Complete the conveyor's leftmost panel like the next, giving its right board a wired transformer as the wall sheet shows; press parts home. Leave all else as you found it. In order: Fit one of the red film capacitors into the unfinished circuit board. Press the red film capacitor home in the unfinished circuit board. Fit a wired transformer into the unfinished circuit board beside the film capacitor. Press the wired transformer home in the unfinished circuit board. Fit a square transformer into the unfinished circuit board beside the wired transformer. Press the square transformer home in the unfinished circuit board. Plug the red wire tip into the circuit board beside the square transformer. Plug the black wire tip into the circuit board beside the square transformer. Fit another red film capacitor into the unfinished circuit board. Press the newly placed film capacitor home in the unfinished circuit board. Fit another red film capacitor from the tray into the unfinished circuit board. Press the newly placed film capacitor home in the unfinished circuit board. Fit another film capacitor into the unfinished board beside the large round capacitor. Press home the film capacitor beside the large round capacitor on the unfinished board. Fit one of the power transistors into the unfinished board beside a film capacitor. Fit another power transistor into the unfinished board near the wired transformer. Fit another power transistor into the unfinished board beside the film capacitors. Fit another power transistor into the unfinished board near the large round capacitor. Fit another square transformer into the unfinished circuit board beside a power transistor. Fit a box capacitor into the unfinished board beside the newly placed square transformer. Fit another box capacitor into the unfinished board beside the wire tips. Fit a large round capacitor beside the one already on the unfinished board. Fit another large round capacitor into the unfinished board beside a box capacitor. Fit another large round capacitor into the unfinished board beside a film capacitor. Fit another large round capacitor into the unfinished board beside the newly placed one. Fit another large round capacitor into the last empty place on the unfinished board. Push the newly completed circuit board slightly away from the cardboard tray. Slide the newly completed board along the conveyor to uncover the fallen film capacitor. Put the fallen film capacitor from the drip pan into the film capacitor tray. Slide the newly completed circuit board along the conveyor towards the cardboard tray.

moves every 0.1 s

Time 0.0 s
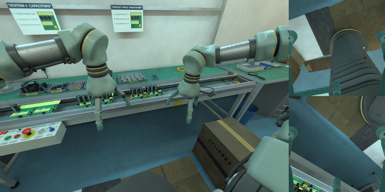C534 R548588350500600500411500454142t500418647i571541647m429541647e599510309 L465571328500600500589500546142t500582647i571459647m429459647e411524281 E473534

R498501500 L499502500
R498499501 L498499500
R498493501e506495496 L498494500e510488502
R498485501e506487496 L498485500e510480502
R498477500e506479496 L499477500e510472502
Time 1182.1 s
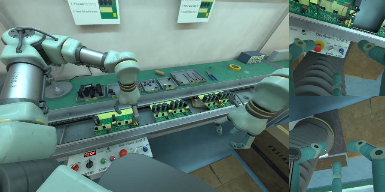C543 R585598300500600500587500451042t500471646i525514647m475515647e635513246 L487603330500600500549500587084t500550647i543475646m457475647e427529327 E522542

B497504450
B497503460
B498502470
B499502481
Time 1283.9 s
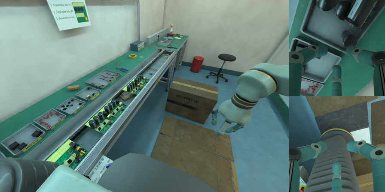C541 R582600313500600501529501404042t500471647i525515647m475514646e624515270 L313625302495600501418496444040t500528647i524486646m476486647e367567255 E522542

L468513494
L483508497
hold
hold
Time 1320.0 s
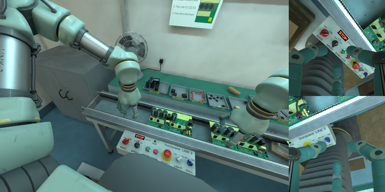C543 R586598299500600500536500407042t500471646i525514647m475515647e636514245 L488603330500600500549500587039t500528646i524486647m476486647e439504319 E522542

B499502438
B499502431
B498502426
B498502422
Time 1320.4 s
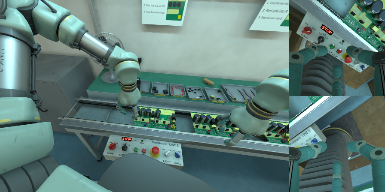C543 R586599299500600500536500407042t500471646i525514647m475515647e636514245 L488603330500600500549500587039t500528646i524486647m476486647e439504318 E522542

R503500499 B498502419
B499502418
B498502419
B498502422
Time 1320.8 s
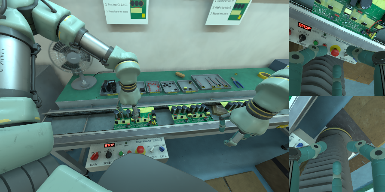C543 R586599300500600501536501407042t500471646i525514647m475515647e635514246 L488603330500600500549500587039t500528646i524486647m476486647e438504319 E522542

B498501427
B499501432
B499502439
B499502447
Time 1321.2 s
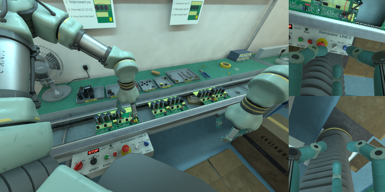C541 R583598306499600502536502407042t500471646i525514647m475515647e628514259 L485602336500600501549500587039t500528646i524486647m476486647e432506328 E522542

B499502456
B500502466
B500501477
L504498496 B500500489
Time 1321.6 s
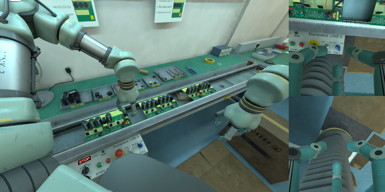C542 R584598305500600500536500407042t500471646i525514647m475515647e631514255 L486604335500600499549500587039t500528646i524486647m476486647e434506324 E522542

R503500498500500500500 B499500493
B500503487
R500501503 B501506473
L499503506500500500500 B503509460
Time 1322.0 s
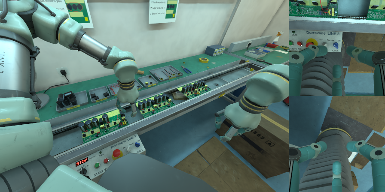C542 R583598306500600501536501407042t500471646i525514647m475515647e628514259 L485603336500600500549499587039t500528646i524486647m476486647e432506327 E522542

B504512448
B505515439
B505516431
B505517425
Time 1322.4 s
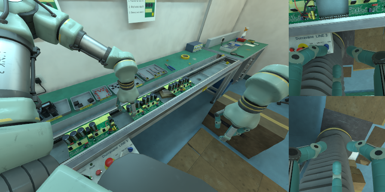C542 R583599306500600500536500407042t500471646i525514647m475515647e629514254 L485603336500600500549500587039t500528646i524486647m476486647e435506328 E522542

B505517422
B506517421
B508515420
B508514424
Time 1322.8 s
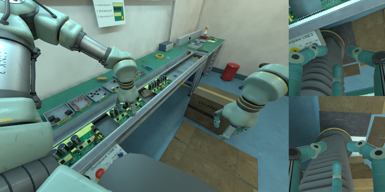C540 R582598310500600502536502407042t500471646i525514647m475515647e625515268 L484602341500600502549498587039t500528646i524486647m476486647e430509336 E522542

B506514432
B505514443
B503512454
B501509465
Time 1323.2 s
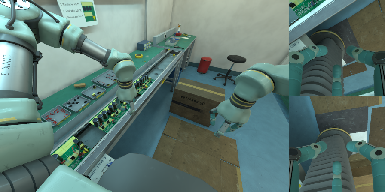C541 R580600313500600500536500407042t500471646i525514647m475515647e623516267 L482605343500600500549500587039t500528646i524486647m476486647e430511335 E522542

B499505477
hold
L503500503
hold
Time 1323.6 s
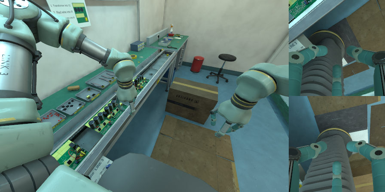C540 R580599313500600501536501407042t500471646i525514647m475515647e623516271 L482604343500600501549499587039t500528646i524486647m476486647e429511335 E522542

R500501506
hold
hold
hold
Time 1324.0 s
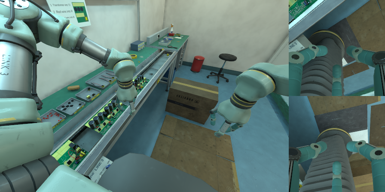C541 R580600313500600500536500407042t500471646i525514647m475515647e623516270 L482604343500600500549500587039t500528646i524486647m476486647e429511334 E522542

hold
hold
hold
R501502502 L480503493500488500500t500504500i504498500m496498500e456502481
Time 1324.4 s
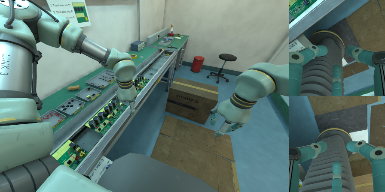C541 R580600313500600501536500407042t500471646i525514647m475515647e623516270 L482604343500600501548499588040t500528646i524486647m476486647e429511335 E522542

R501501502 L459504484500475500500t500510500i509495500m491495500e427518473
L444505478500467500500e407533464
L442505478500465500500e406545456
L443506478499465500500e409555448
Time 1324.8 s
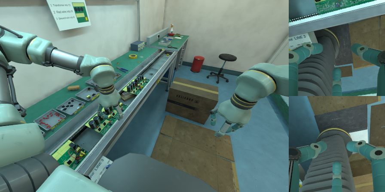C541 R580599312500600501536500407042t500471646i525514647m475515647e623516270 L462606335501600501509499600059t500538646i532481647m468482647e405522328 E522542

L445505478499465500500e415567440
L447505479499466501500e424579435
L448505480499466501500e435588429
L458505484499472501500e452578436
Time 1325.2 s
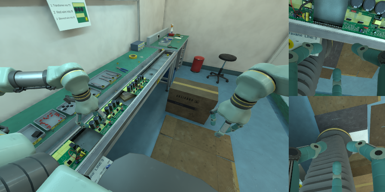C541 R581600313500600501536500407042t500471646i525514647m475515647e623516270 L441607326501600501466499594060t500538646i533481647m467481647e381545310 E522542

L478504491498484501500e472553455
L496502498e486530475
Le491519482
hold
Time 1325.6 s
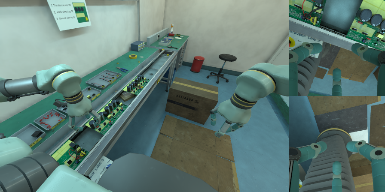C541 R581600313500600501536500407042t500471646i525514647m475515647e623516270 L436608325500600500458500591060t500538646i533481647m467481647e376553303 E522542

hold
hold
L503502524500488500500
L502504547500475500500
